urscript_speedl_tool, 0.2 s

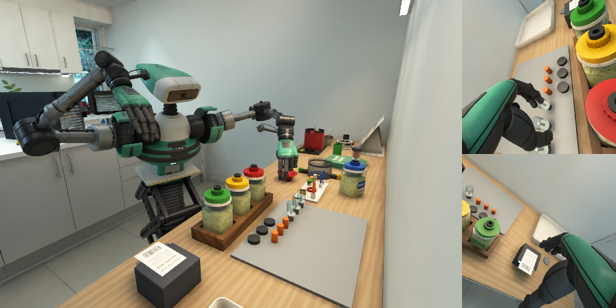R -259 125 673, -1 100 -1, 80 0 -60, 96, tips 15 -12 123, 21 106 124, 4 106 125, -13 107 122, -28 104 102. L 196 331 868, 0 100 0, 11 0 99, 49, tips 15 -14 124, 23 -79 125, 7 -79 125, -10 -41 66, -22 -39 60. Base. Camera 491, 0 27 96, 100 1 0

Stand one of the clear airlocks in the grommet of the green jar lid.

speedl(in_tool([0.000, 0.000, 0.000, 0.00, 0.00, 0.00]), a=5) # right
rq_move(0) # right
set_thumb([0.000, 0.000, 0.000]) # right
set_index([0.000, 0.000, 0.000]) # right
set_middle([0.000, 0.000, 0.000]) # right
set_ring([0.000, 0.000, 0.000]) # right
set_little([0.000, 0.000, 0.000]) # right
speedl(in_tool([-0.108, -0.051, 0.078, -0.01, -0.01, -0.71]), a=5) # left
rq_move(125) # left
set_thumb([0.000, 0.000, 0.000]) # left
set_index([0.000, 0.000, 0.000]) # left
set_middle([0.000, 0.000, 0.000]) # left
set_ring([0.000, 0.000, 0.000]) # left
set_little([0.000, 0.000, 0.000]) # left
set_base([0.000, 0.000, 0.00])
